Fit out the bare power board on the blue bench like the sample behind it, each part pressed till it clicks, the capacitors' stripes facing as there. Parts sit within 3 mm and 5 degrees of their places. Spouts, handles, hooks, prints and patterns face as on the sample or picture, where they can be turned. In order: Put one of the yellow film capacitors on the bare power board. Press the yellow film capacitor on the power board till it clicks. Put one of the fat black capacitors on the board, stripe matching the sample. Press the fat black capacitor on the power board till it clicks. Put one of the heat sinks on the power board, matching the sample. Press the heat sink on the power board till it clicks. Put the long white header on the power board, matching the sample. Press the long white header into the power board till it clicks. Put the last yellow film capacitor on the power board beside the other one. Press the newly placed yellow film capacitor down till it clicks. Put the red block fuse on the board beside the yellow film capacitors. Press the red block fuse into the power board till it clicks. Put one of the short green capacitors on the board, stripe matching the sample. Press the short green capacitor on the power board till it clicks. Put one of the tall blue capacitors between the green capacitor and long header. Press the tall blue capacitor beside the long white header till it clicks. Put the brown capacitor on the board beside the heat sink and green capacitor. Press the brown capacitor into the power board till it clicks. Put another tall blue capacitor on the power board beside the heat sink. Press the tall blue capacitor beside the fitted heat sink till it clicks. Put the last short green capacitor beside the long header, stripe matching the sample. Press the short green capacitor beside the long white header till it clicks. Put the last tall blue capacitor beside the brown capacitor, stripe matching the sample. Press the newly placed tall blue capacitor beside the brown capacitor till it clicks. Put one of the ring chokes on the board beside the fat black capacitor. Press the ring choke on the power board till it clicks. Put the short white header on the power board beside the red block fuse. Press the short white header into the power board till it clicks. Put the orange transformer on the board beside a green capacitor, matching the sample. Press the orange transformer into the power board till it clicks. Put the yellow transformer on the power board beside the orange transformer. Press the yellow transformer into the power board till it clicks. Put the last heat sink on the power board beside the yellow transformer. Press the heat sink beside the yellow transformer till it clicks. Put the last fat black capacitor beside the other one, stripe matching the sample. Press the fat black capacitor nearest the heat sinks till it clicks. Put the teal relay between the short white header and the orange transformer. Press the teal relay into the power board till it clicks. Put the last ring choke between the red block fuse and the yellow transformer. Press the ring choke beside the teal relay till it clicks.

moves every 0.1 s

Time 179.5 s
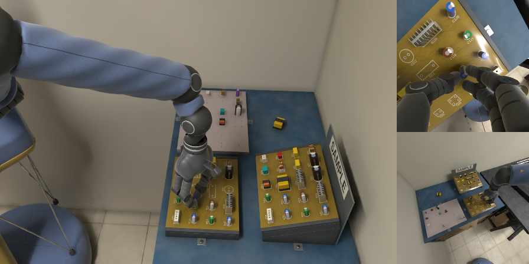C542 R498717428497600493427493432003t500486677i515514679m485509677e416573388

hold
hold
R498500499500499500500
hold
R498500499
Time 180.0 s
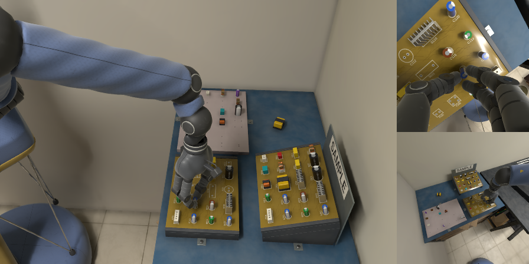C542 R498717427497600493428493431003t500486677i515514679m485509677e417573388

R498500499
R498501500
R499502500500499499500
R499502500500494499500
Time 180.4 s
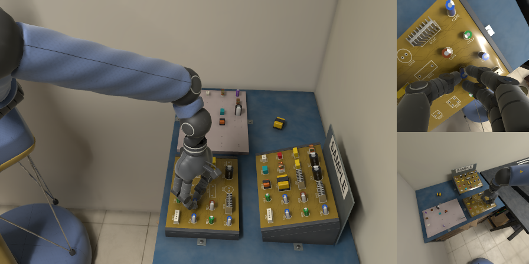C542 R498719427497600493428493431003t500486677i515514679m485509677e417573388

R498500500500491500500
R498498500500493500500
hold
hold
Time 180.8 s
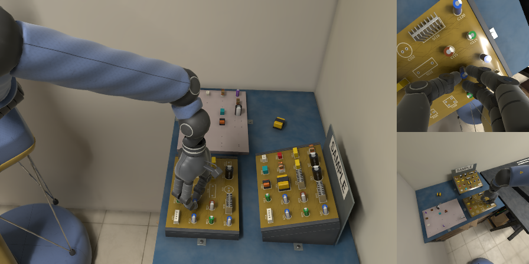C542 R497719427498600493435493424003t500486677i515514679m485509677e416573388

Rt500501499i500496498
Rt500501500i500499500
Rt500499500i500501500m500501500
Rt500498500i500503500m500503500
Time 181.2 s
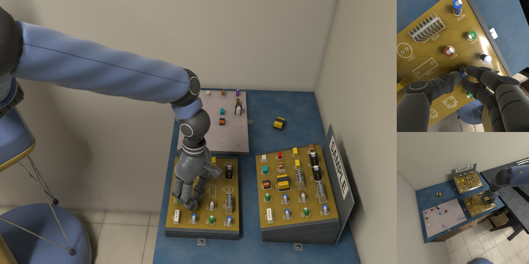C542 R497719427498600493435493424004t500485677i515514679m485509677e416573388

Rt500497500i500504500m500504500
Rt500496500i500504500m500505500
Rm500505501
Ri500501500
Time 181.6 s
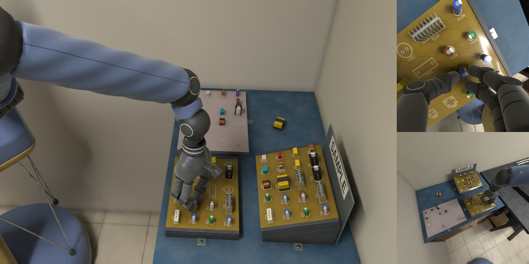C542 R497719427498600493435493424011t500482677i515518679m485514677e416573388

R499498500i500499499m500503501
R499493500
R498488500
R498484499500500501500
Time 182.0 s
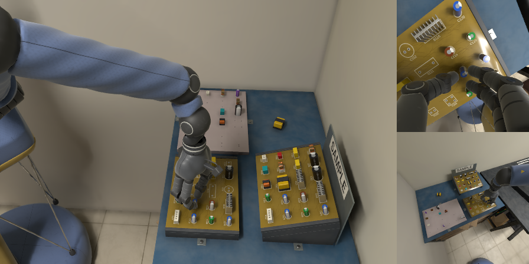C542 R498717427498600493435493424014t500481677i515518678m485517678e415572388

R498484499500500502500
R499490499
hold
hold
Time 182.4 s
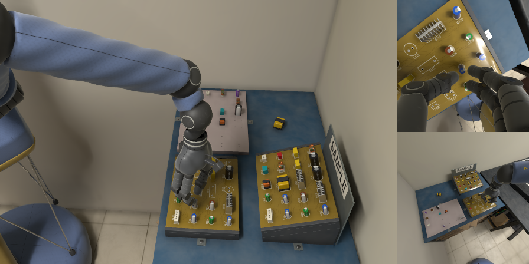C542 R497713427496600493435492424014t500481677i515518678m485517678e414570390

hold
R498498500
R497498496500501501500
R494498489501501502500
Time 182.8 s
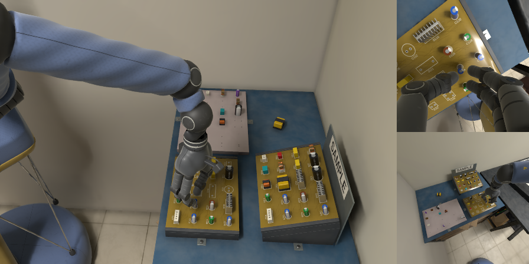C542 R497713426495600493435492425014t500481677i515518678m485517678e414570390

R494499487501501502500
R496500491
R497501496
R498502499
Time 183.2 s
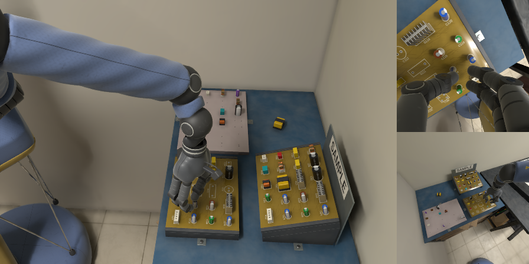C542 R496714422493600494434491425014t500481677i515518678m485517678e413570389

R500503501
R502505504
R503508505t500499500
R504512506
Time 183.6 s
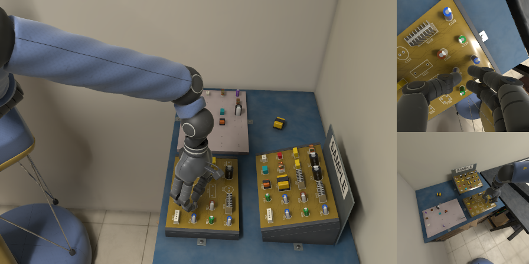C542 R497715424494600494434492425008t500487674i515518678m485517678e414571389

R504515505t500494503
R503517504t500489505
R500516501t500484508
R497515498t500479511
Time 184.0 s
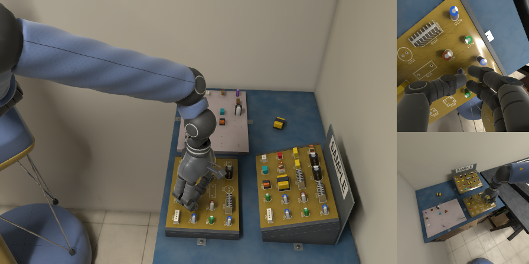C542 R499717425494600494434492425000t500495668i515518678m485517678e418573389

R494509494t500475512
R489501489t500472513
R489493489t500472512
R492487493t500476509e492498497
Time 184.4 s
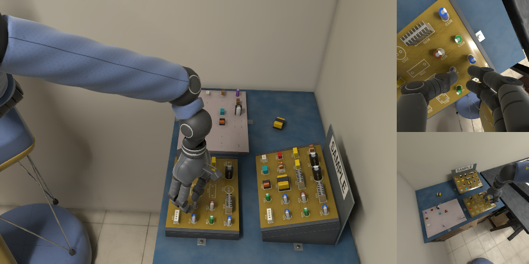C542 R495714421494600495434492425020t500475680i515518678m485517678e413571388

R497487499t500482505e496503495
R498491501t500500499e501503497
Rt500514496
R498497501t500516495
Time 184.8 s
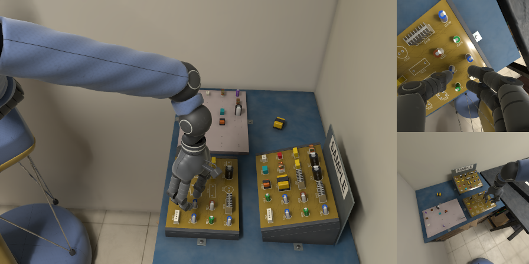C542 R495711421494600494434491425022t500473680i515518678m485517678e411571387

Rt500511496
R499496502t500505498
R500491505500501500500
R502488513500504499500
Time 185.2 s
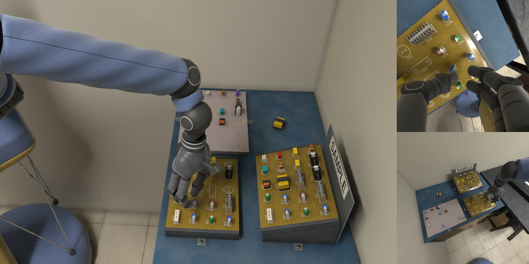C542 R495709423494600494433491426014t500480677i515518678m485517678e410570387

R504488524500507499500
R506491535500509500500
R509494545500512500500
R511497550500513499500
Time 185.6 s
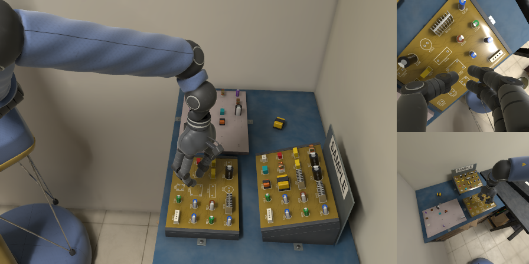C542 R499705440494600494422491438014t500481677i515518678m485517678e417571390

R511498552500514499500
R510499552500514499500
R509499553500514499500
R510499553501514499500
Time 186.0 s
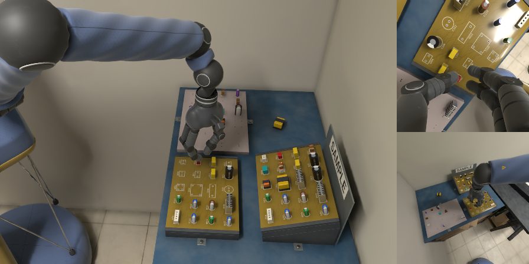C542 R504706463494600494411492456014t500481677i515518678m485517678e432575398

R510499552501514499500
R510499552501514499500e531508526
R510499553501514499500
R510498553501514499500
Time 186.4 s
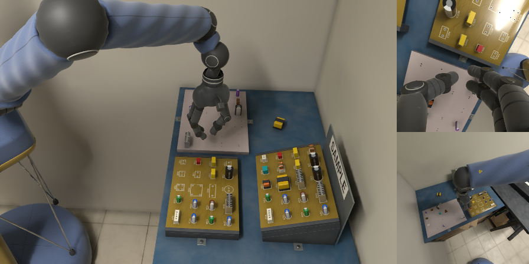C542 R509706487494600496403493476014t500481677i515518678m485517678e445577410

R510498552501514499500
R510499552501514499500
R510498552501514498500
R511498553501514498500
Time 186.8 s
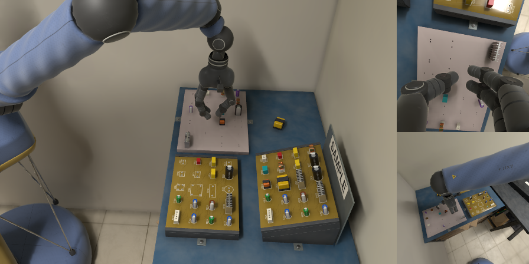C542 R514706510495600496400495498014t500481677i515518678m485517678e456578427

R511498552501513499500
R511498552501513499500
R510498551501514499500
R510498552501514499500
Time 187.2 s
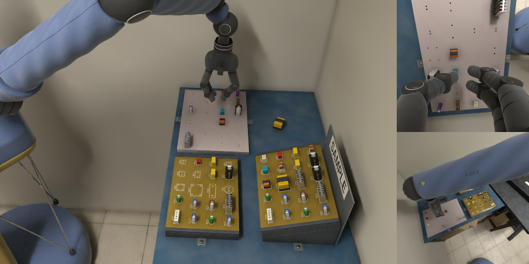C542 R519706533495600497402495519014t500481677i515518678m485517678e464578447

R511499553501514499500
R510501551501513499500e521519536
R509503548501513499500e521523533
R509508541501512499500
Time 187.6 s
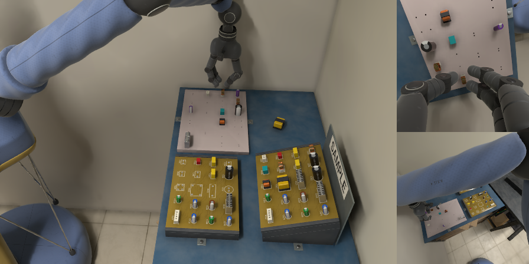C542 R524707553495600498407496537014t500481677i515518678m485517678e471583465

R506512534501510499500
R503514524501507499500
R501515512501505499500
R500510505501503499500
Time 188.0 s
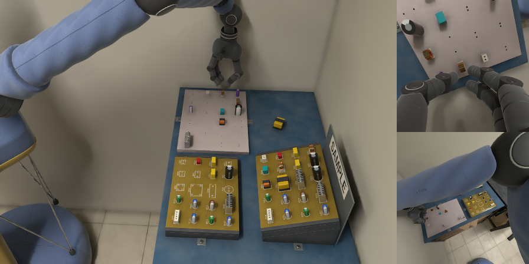C542 R526715564495600499412496548014t500481677i515518678m485517678e475588475

R500504501
R499500500
hold
hold
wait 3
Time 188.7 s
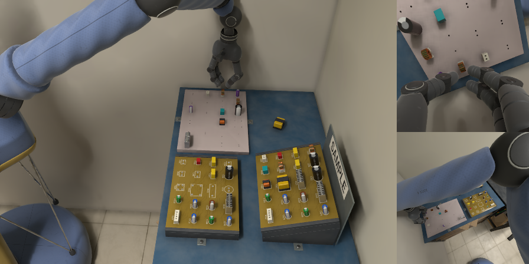C542 R526716565496600500413497548014t500481677i515518678m485517678e475589475

R499498499
hold
hold
R498499500
hold
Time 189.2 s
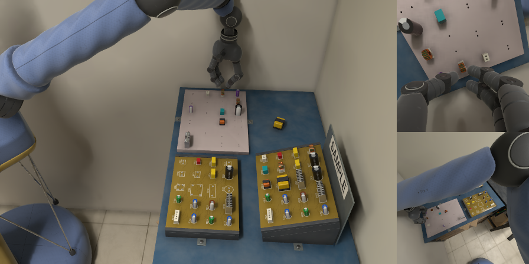C542 R526716564496600500413497548014t500481677i515518678m485517678e475589475

hold
R499502499
R498506499
R498511499
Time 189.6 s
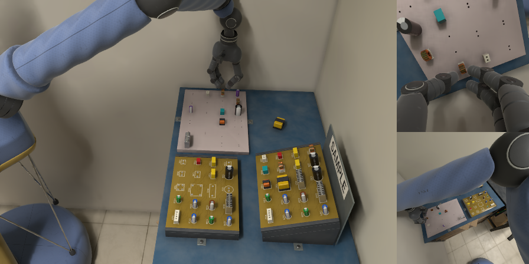C542 R526717564496600500413497549014t500481677i515518678m485517678e476590475

R499514499
R499513499
R498508500
R498503500
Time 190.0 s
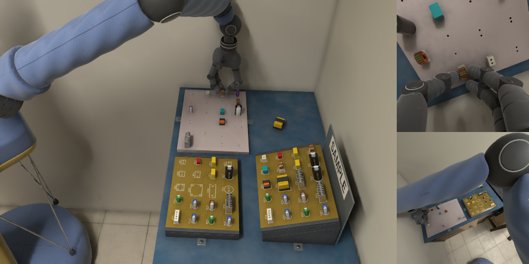C542 R526723564496600499413497548014t500481677i515518678m485517678e477593475

hold
hold
Rt500505500i500495500m500496500
Rt500506500m500495500
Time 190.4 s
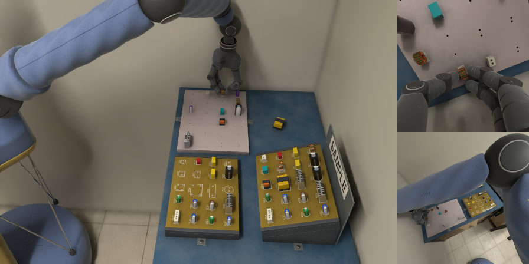C542 R526724564496600500413497548010t500483677i515516678m485516678e478593475

Rt500506500i500495500m500495500
Rt500506500i500494500m500494500
Rt500500499i500499500m500495500
Rt500502499i500498499m500499500
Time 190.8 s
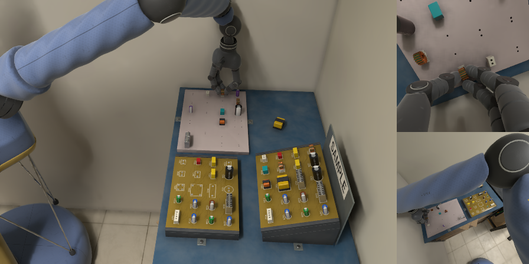C542 R526724564496600500413497548003t500486677i515514679m485509678e478593475

Rt500504498i500496498m500499499
Rm500500499
hold
hold
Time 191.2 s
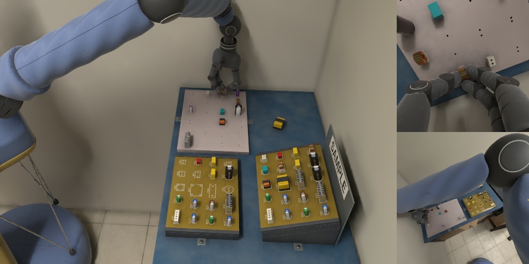C542 R526724564496600500413497548002t500487677i515514679m485509677e478593475

hold
hold
R498497500
R498494500
R499490500
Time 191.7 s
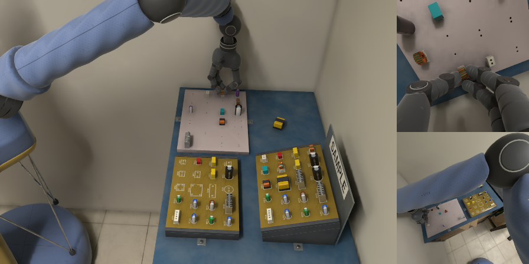C542 R526723564496600500413497548002t500487677i515514679m485509677e477592475

R499486500
R499484500
R499489500
hold
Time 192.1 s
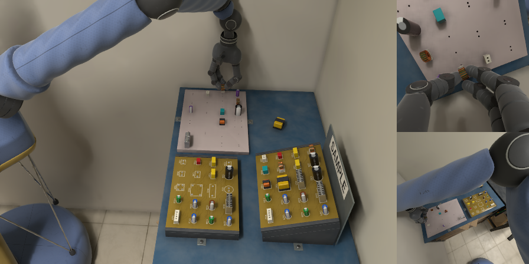C542 R526718564496600500413497549002t500487677i515514679m485509677e476590474

hold
hold
R498498500
hold
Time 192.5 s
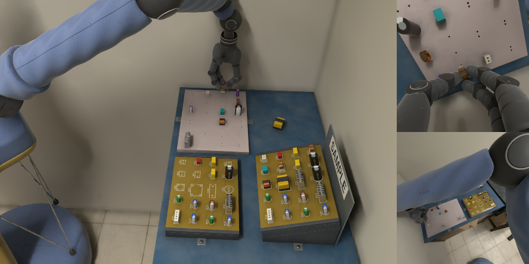C542 R526718564496600500413497548002t500487677i515514679m485509677e476590475

hold
R498498501
hold
hold
hold
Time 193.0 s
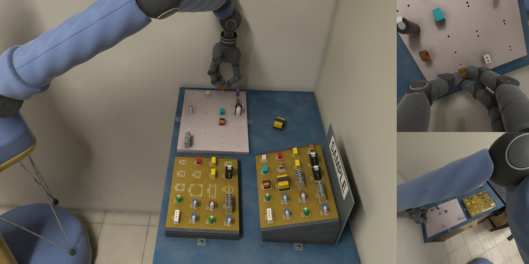C542 R526718564496600500413497548002t500487677i515514679m485509677e476590475

R499492499
R499485498
R498478493
R498473485
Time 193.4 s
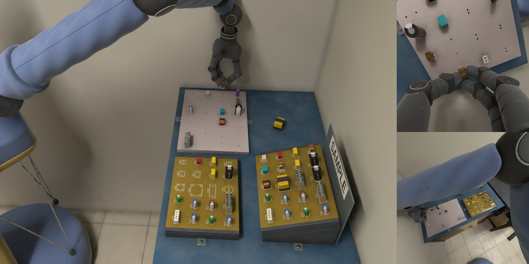C542 R526712562496600500413497548002t500487677i515514679m485509677e474587473

R498474471500501500500e495495475
R499480459499502501500
R500488450
R499493448
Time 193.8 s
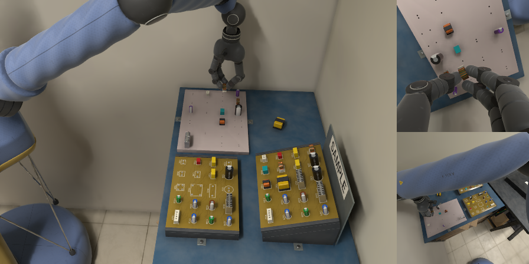C542 R526705543495600500413496550002t500487677i515514679m485509677e471585457

R498497447499501501500
R498498447
R499499447499502500500
R498498446
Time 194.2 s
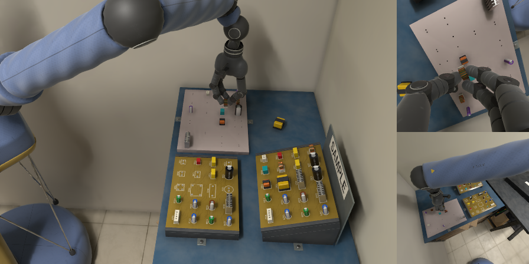C542 R526705520495600500415495552002t500487677i515514679m485509677e467587437

R499498446498501500500e486498469
R498498446498501501500e484495473
R498497447e486501470
R499499447499501500500e484498473
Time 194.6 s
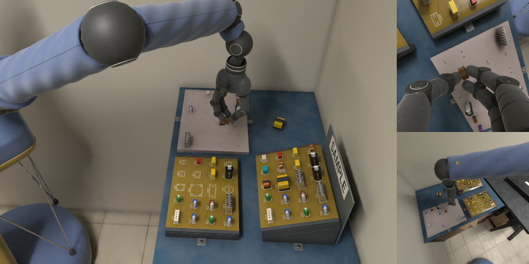C542 R526704497494600500415495553002t500487677i515514679m485509677e460587420

R499500447498502500500e481491480
R499499446e483495479
R499502449499501500500e487504476
R499509455499501501500
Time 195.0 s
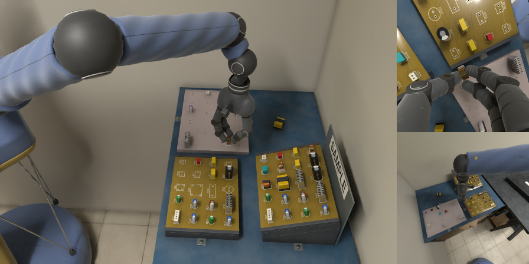C542 R526706474493600499416495555002t500487677i515514679m485509677e451586408

R499518470
R499523486
R499521496
R499516499
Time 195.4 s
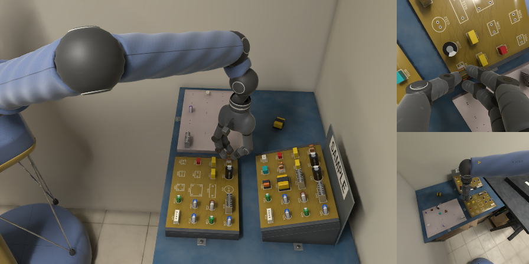C542 R526716468492600498417495555002t500487677i515514679m485509677e451591403

R498508500
R498502500
hold
hold
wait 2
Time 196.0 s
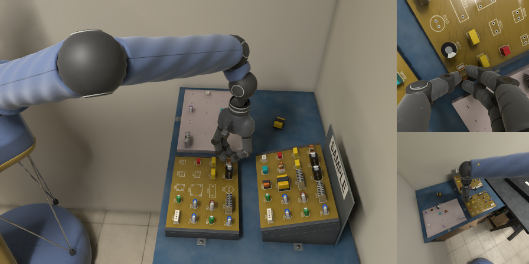C542 R526718468493600498417495555002t500487677i515514679m485509677e452592403

R499499499
R500499499499500501500
R500499500
R500500500
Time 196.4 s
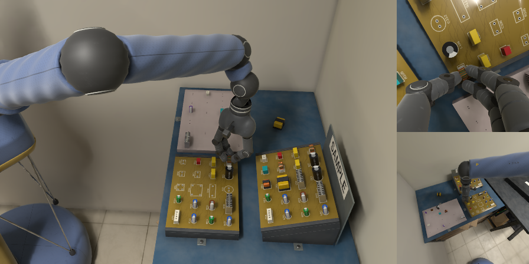C542 R527718468491600497417494555002t500487677i515514679m485509677e453592405

R499501500
R498502500
R498501500500497499500
R498500500500494500500
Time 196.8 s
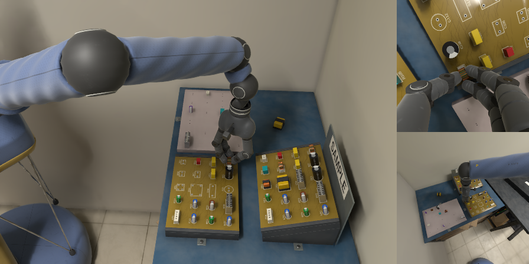C542 R527719468492600497415495552002t500487677i515514679m485509677e453593404

R498499500500496500500
hold
R499498500
hold
